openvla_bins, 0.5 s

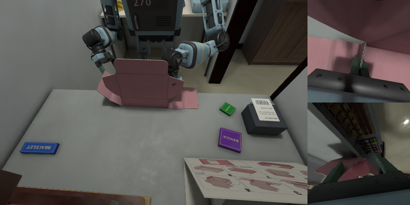R -224 -157 819, 46 85 25, 38 -44 81, 96. L 74 -16 749, -2 84 54, -99 -8 9, 3. Base. Camera 1390, -4 -60 -80

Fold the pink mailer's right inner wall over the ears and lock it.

173 128 102 104 95 159 245 128 128 128 128 128 128 0 128 128 128
